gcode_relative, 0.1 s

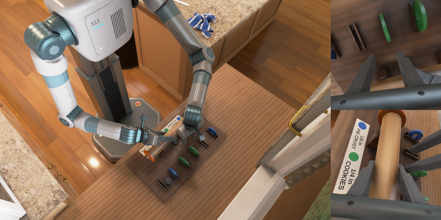R 501 -29 71, 35 68 -65, 88 0 47, 49. L 577 23 78, 0 1 -100, -18 -98 -1, 48. Base. Camera 839 -405 1248, -34 35 -87, 72 70 -1

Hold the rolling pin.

T1 G91 G1 X0.0 Y0.0 Z3.0 A0.0 B0.0 C0.0 S39.0
T2 G91 G1 X0.3 Y0.1 Z0.1
